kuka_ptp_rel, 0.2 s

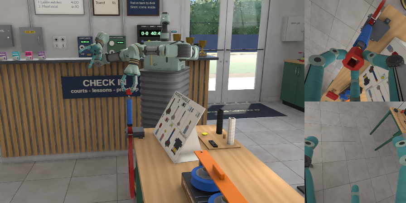R joints -13 76 56 142 -131 102 -80, 391 -410 441, 81 7 -59, 3 -100 -8, 142, tips 0 -82 147, 71 41 147, -71 41 147. L joints 96 12 -91 95 110 -104 118, 544 -18 284, 31 -2 -95, -95 -4 -31, 33, tips 0 23 146, 22 -12 146, -21 -13 146. Torso joints 429. Base. Camera 1853 718 598, -88 -40 -25, -41 91 -1

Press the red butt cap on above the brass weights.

L: PTP_REL {A1 -0.28, A2 -0.42, A3 0.55, A4 -2.85, A5 2.90, A6 -0.18, A7 -2.20}
L: GRIP(17.9)
